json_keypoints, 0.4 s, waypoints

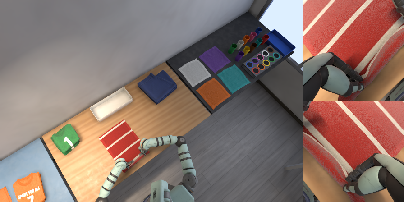R 536 -95 819, -60 4 -80, 80 14 -59, 0, tips 12 30 106, 18 42 105, 3 41 106. L 530 73 822, -59 -9 -81, -81 9 58, 0, tips 12 -30 105, 18 -42 105, 4 -40 106. Base. Camera 318 119 2662, 28 -28 -92, -61 -79 5
{"right": {"points": [607.6, -100.3, 915.1, 527.7, -96.3, 825.1, 543.7, -93.5, 813.3], "thumb": [11.9, 30.0, 105.5], "index": [17.7, 42.3, 105.3], "middle": [3.4, 41.2, 106.4]}, "left": {"points": [600.4, 83.7, 918.2, 521.9, 74.1, 827.4, 538.1, 72.4, 815.7], "thumb": [12.5, -29.7, 104.8], "index": [18.1, -41.7, 105.4], "middle": [3.6, -40.0, 105.6]}, "base": [0.0, 0.0, 0.000]}

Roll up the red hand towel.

{"right": {"points": [606.8, -101.9, 914.7, 526.5, -97.9, 825.1, 542.4, -95.1, 813.2], "thumb": [18.4, 70.6, 81.8], "index": [15.5, 18.3, 90.8], "middle": [4.6, 26.9, 97.6]}, "left": {"points": [599.4, 84.7, 917.8, 520.3, 75.4, 827.4, 536.4, 73.6, 815.7], "thumb": [17.9, -66.7, 83.1], "index": [14.5, -17.1, 90.5], "middle": [4.3, -27.7, 97.8]}, "base": [0.1, 0.0, 0.000]}
